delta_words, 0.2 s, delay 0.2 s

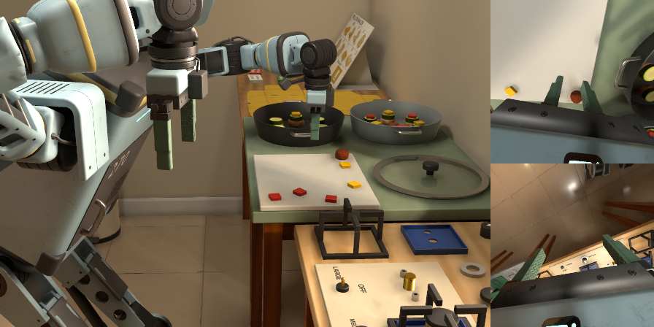R -100 318 883, 0 100 0, 19 0 98, 110. L 182 534 1589, 0 100 1, 12 -1 99, 35. Base. Camera 629, 0 36 93, 100 0 0

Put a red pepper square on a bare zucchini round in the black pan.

R right 0 L right 7 down 1 near 101 cw 3 B500500500
